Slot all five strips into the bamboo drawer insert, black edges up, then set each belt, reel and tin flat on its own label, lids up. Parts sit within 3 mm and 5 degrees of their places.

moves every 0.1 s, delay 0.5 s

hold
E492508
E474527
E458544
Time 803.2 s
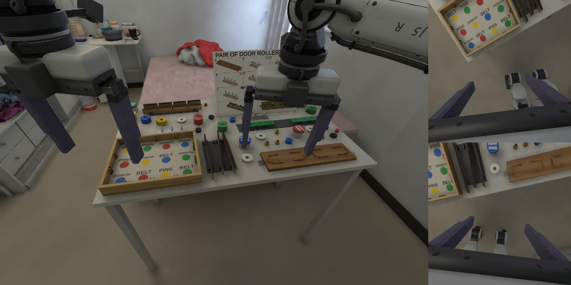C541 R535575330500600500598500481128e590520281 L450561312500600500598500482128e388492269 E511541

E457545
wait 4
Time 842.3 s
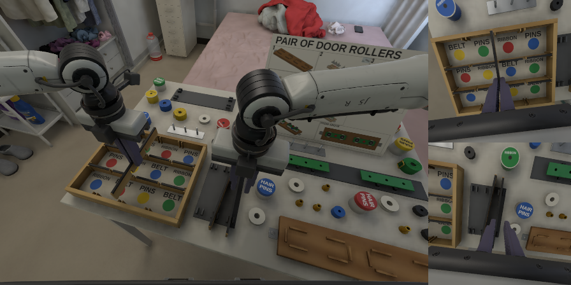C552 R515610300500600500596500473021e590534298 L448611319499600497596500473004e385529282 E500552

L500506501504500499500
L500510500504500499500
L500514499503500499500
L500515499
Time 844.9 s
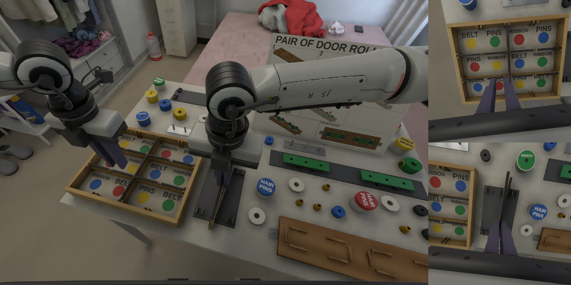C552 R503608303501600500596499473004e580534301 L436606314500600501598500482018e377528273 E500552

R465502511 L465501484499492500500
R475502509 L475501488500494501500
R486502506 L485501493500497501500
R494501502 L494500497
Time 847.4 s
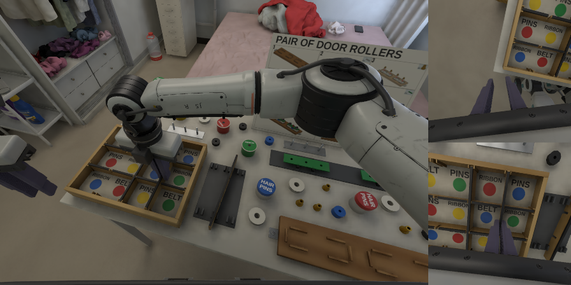C552 R466620313500600500596500473004e539542301 L400607297500600500600500509030e362536232 E500552

hold
hold
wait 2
R500498500 L501500500
R500490500 L504500501
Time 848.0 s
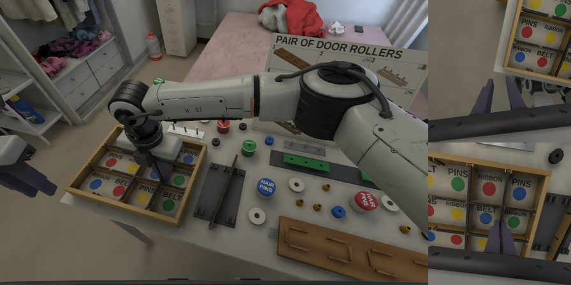C552 R466622313500600500596500473004e539543301 L400607297500600500600500509030e362536232 E500552

R501480500 L507500501500501500500
R506468501500502500500 L512500501500502500500
R513461501500505500540 L516500501500502500500
R529472502500511500540 L521500501500503500500
R543489503499516500540 L525500502500503500500
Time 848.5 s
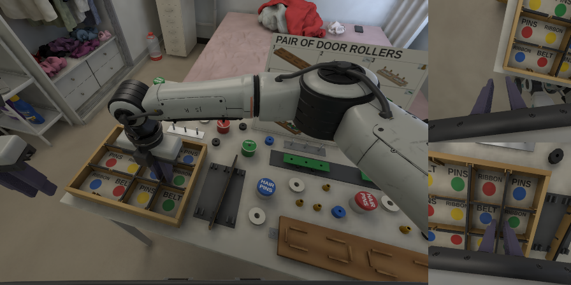C552 R466621313500600500596500473018e539543301 L400607297500600500600500509030e362536232 E500552

R550498504499518500540 L528500503500503500500e505494523
R550500503500519499540 L529500502500504500500e506491524
R550501503500519499525 L529500502500504500500
R551501503499518499500 L529500502500504500500
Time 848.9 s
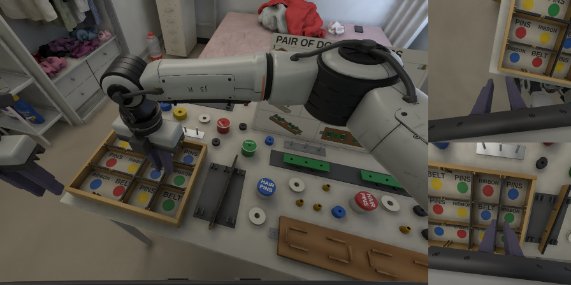C552 R468609313500600501595501470018e543536302 L405608297500600500600500507030e362535235 E500552

R551501503499518500500 L529500502500504499500
R550501503499519500500 L529500502500504499500
R550501503499519499500 L529500503500504500500
R550501503499518499500 L529500503500504500500
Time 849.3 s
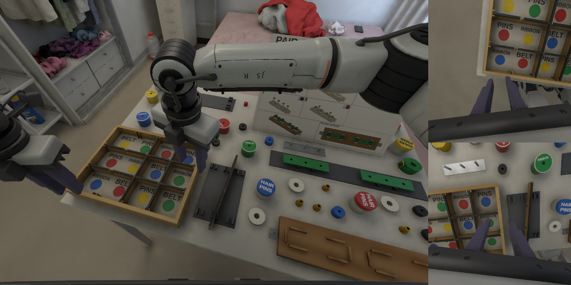C552 R488606315499600501584501446058e563534304 L417608298500600500600500502030e364533245 E500552

R550500503500518499500e540495480 L529500502500503499500
R550500503500519499500 L529500502500503499500e515494525
R549500503500519500500 L529499503500504500500
R550501504500518500500 L529499503500504500500
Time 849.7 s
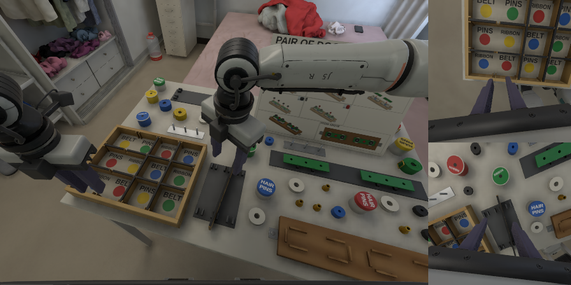C552 R511606316499600501565501424062e585534300 L429608299500600500600500496030e368531257 E500552

R550501503500518499500 L529500502500504500500
R550500503499519499500 L529500502500504499500
R550500503499519500500 L529500502500504499500
R550501503500518500500 L529500502500504500500
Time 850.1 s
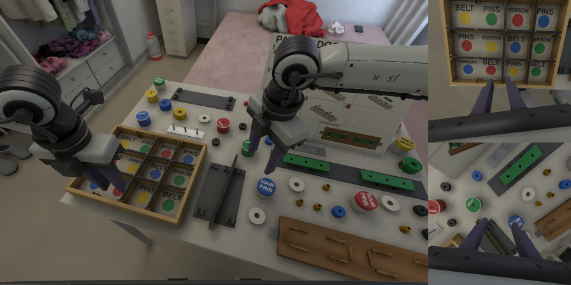C552 R533606317500600500541500409062e603532291 L442608300500600500600500491030e375529269 E500552

R550501503500518499500 L529500503500504500500
R550500504500519499500 L529500503500504499500e526497519
R550500504500519499500 L529500502500503499500e525496517
R550501503500518499500 L529500502500503500500
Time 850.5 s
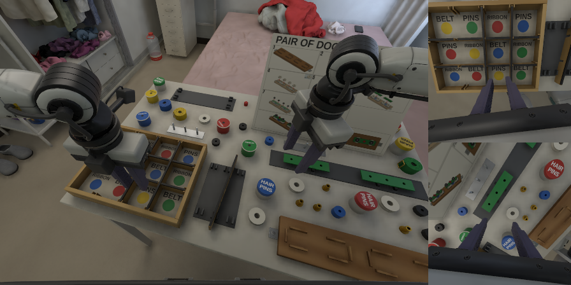C552 R555606319500600500514500401062e618533278 L455607301500600500599500484030e384528280 E500552

R550501503500518500500 L529500502500504500500
R550500503500519500500 L529500503500504499500
R550500503500519499500e506499483 L529500503501504499500
R549501503500518499500e504497486 L529500502501504500500
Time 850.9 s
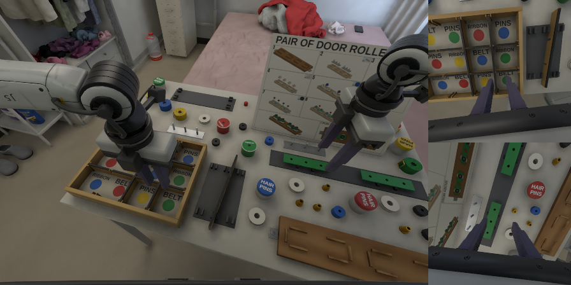C552 R577607320500600500485500401062e628534265 L468608302500600500598500478030e395527290 E500552

R549501504500518499500 L528500502500504500500
R550500504500519499500 L527500502500503499500
R550500503500519499500 L524500502500503499500
R550500503501518499500 L521500502500503500500
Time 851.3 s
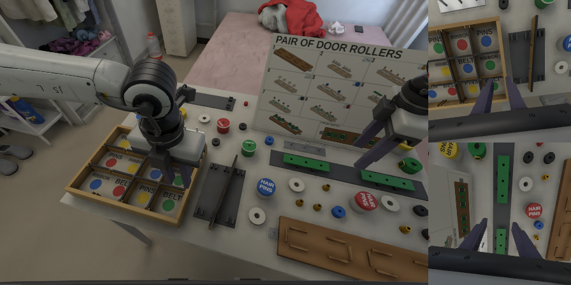C552 R599607322499600500458500409062e632535254 L481608303500600499596500473030e407527297 E500552

R547500503501517499500 L518500501500502500500
R541501503500515500500 L514500501500502499500
R531501502500512500500 L510500501
R521500502500508499500 L507500501500501500500
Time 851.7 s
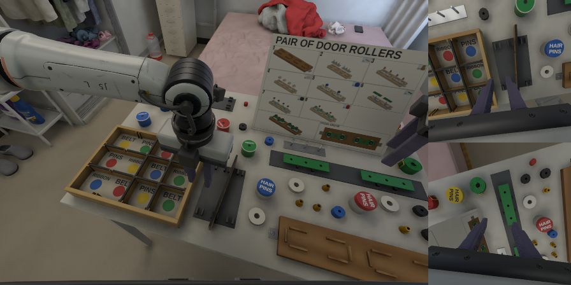C552 R621607323500600499434499425062e634535250 L493608304500600500595500468030e419527301 E500552

R510499502 L504500500
R503500501
R500500500 L500500500
hold
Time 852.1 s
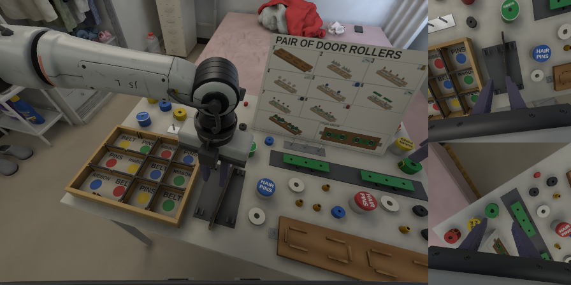C552 R641607324499600500417499444062e634535250 L501608305500600500593500464030e427528303 E500552

R500501500 L501501500
R500509500 L505508499
R500518499500501500500 L509517497
R501528499 L509526497
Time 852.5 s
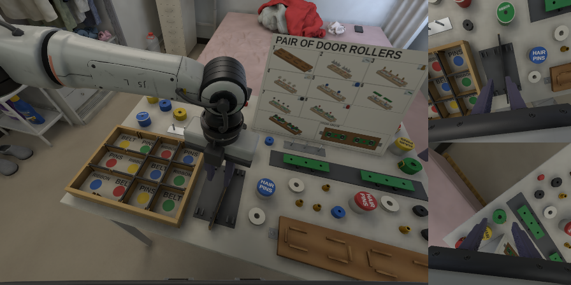C552 R647608325500600500413500450062e634536251 L503608305500600500593500464030e429528303 E500552

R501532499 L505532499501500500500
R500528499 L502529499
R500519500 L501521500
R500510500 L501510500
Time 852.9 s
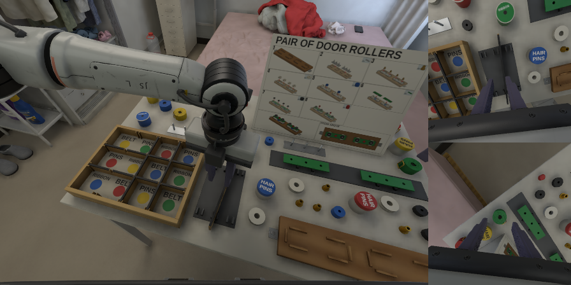C552 R647609325500600500413500450062e634536251 L504609305500600500593500464030e430529304 E500552

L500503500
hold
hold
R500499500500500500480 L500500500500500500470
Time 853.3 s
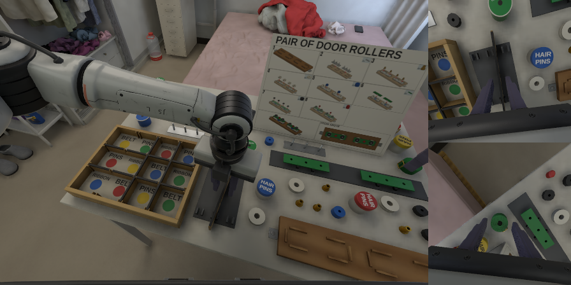C552 R647621324500600499413500451062e633539252 L506621303500600500593500463030e434536304 E500552

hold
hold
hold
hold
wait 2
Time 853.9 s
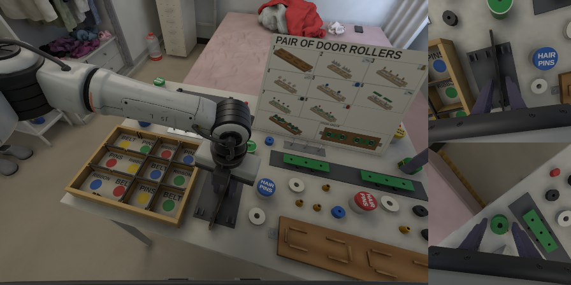C552 R647624324500600500413500451062e633540253 L507624304500600500593500463030e434537304 E500552

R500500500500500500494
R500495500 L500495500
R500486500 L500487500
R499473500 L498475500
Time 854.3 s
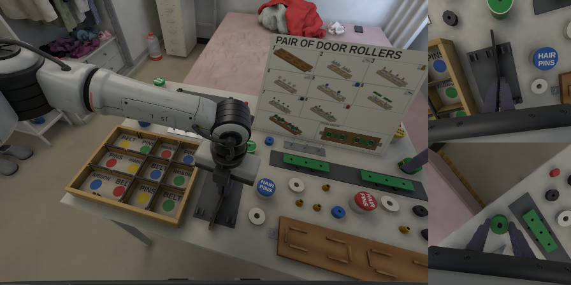C552 R647624324500600500413500451046e633539252 L507624304500600500593500463005e434537304 E500552

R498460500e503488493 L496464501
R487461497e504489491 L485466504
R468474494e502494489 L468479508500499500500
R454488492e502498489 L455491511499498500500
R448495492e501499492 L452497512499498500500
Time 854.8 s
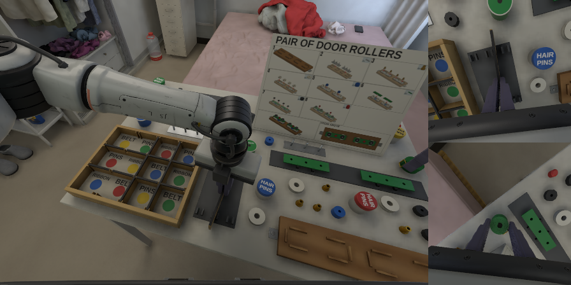C552 R647621324500600500413500451046e633539252 L507622304500600500593500463004e434536304 E500552

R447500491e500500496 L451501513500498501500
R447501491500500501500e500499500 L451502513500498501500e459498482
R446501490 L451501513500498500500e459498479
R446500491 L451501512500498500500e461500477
